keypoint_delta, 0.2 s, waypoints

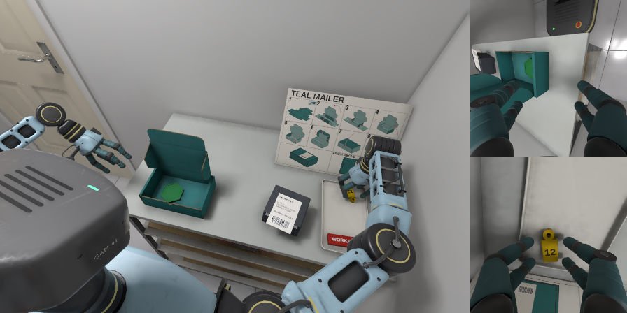R 400 718 425, 0 100 0, -100 0 0, 43, tips 19 -29 131, 19 30 131, -19 29 131, -19 -29 131. L -401 614 475, 56 82 -15, -79 58 21, 85, tips 19 51 131, 19 -51 131, -19 -50 131, -19 50 131. Base. Camera 1548, -1 78 63, 100 1 0

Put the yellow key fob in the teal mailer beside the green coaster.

R500512499505499501496499501t500500500i500500500m500500499r500500500 L500500500496503501503498499t500500500i500500500m500500500r500500500
